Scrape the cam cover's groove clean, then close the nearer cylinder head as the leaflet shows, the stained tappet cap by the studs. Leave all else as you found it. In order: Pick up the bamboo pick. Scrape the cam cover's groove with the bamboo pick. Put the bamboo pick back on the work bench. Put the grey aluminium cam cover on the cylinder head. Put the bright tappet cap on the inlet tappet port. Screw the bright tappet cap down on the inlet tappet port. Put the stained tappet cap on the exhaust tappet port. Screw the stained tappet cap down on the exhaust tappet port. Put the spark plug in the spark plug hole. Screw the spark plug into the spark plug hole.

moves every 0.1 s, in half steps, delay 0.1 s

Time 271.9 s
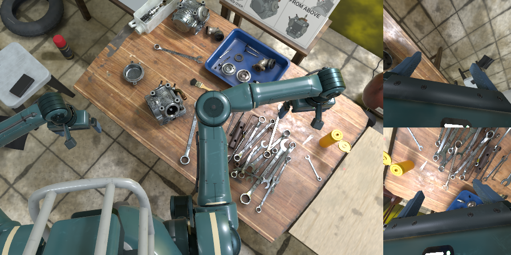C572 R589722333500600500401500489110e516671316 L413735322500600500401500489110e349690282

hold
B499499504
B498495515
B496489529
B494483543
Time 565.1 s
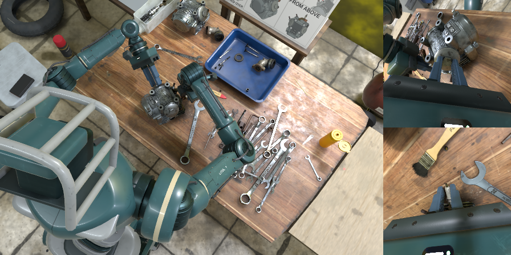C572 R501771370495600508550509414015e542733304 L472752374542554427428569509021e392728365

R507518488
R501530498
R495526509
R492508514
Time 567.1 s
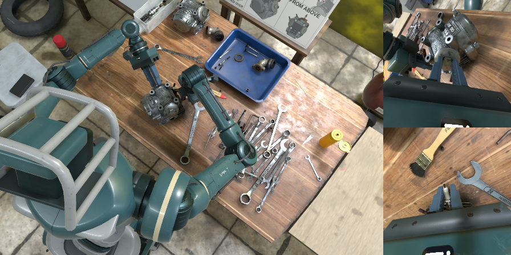C572 R502773369494599509550510414015e543734302 L472752374542554427428569509021e392728365

R494482510
R498468503
R504472493
R506492485
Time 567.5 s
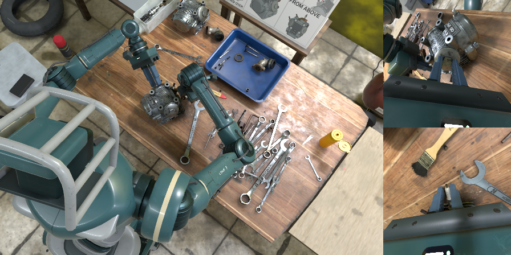C572 R501771370495600508550510414015e542733304 L472752374542554427428568509021e392728365

R506516490
R500530500
R495524509
R490506513
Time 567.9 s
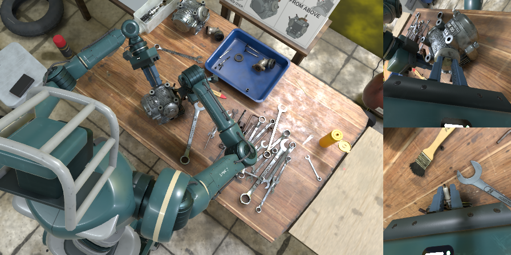C572 R501773369494599509550511414014e543734302 L472752374542554427428569510021e392728365

R494482510
R498468503
R504472493
R508492486
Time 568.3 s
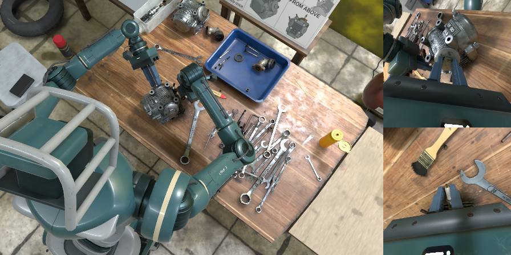C572 R501771370495600508550510414015e542733304 L472752374542554427428568509021e392728365

R506516490
R501530498
R495524509
R491506516
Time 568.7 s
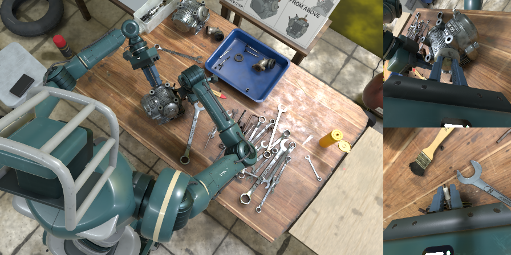C572 R501773369494599509550510414015e543734302 L472752374542554427428569509022e392728365

R493482512
R498468503
R499472502
hold
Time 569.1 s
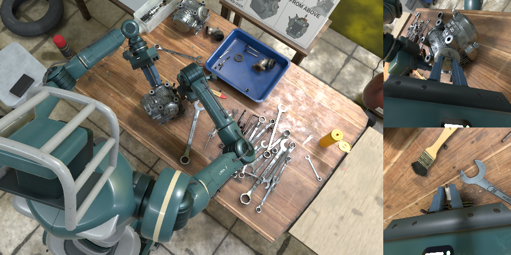C572 R501771370495600508550510414015e542733304 L472752374542554427428568509022e392728365

hold
hold
R503496495
R506500485
R507516488
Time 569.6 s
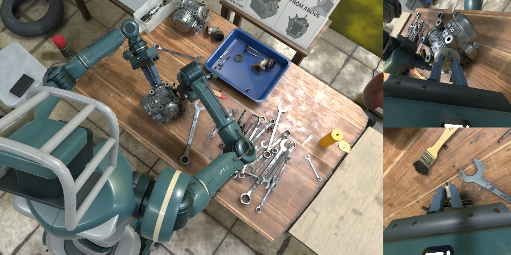C572 R501770370495600508550510414014e542732304 L472752374542554427428568509022e392728365

R501530498
R495524509
R491506516
R493482512
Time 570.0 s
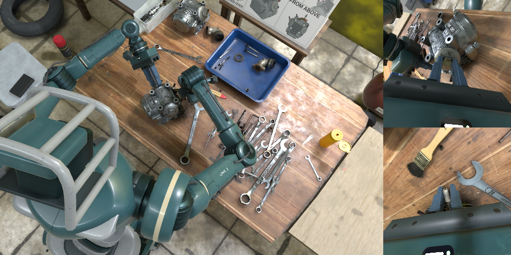C572 R501774369494599508550510414014e543734302 L472752374542554427428569509022e392728365

R498468503
R504472493
R507490488
R506516490
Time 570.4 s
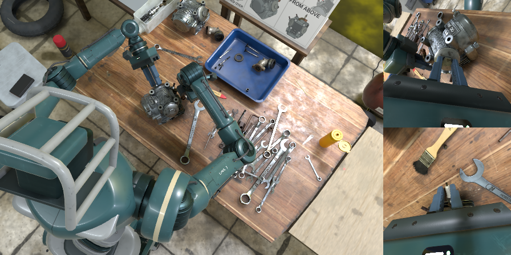C572 R501770370495599509550510414014e543733303 L472752374542554427428568509022e392728365

R499530497
R495524509
R491506516
R493482512
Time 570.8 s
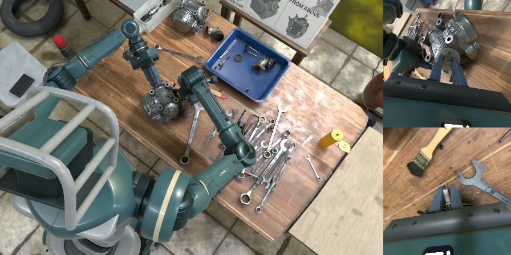C572 R501774369494599508550510414014e542734302 L472752374542554427428569509022e392728365

R499468502
R504472493
R507490488
R506516490
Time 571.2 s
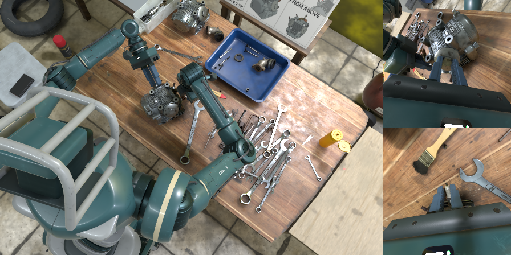C572 R501770370495599509550510414014e543733303 L472752374542554427428568509022e392728365

R499530497
R495524509
R491506516
R494482510
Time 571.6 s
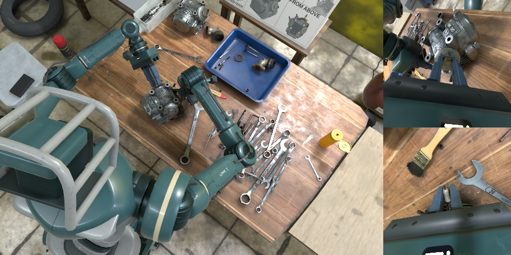C572 R501774369494599508550510414014e542734302 L472752374542554427428569509022e392728365

R498468503
R501472494
R505490487
R506514490
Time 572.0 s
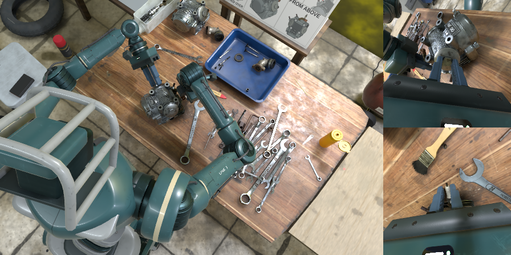C572 R500770369495599508550510414014e542733303 L472752374542554427428568509022e392728365

R501530498
R495524509
R491506516
R493482512
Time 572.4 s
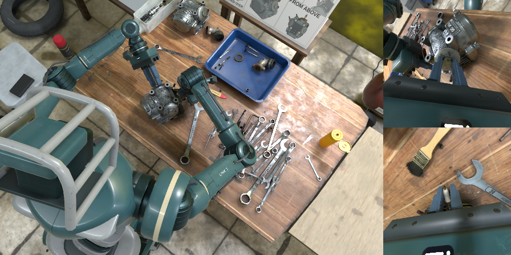C572 R501774369495599508550510414014e542734302 L472752374542554427428569509022e392728365

R498468503
R504472493
R507490488
R506514490
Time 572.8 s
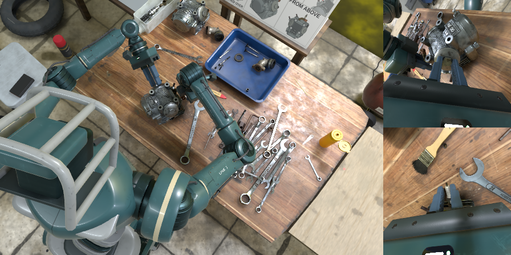C572 R500770369495599508550510414014e542733303 L472752374542554427428568509022e392728365

R501530498
R495524509
R490506513
R491482511
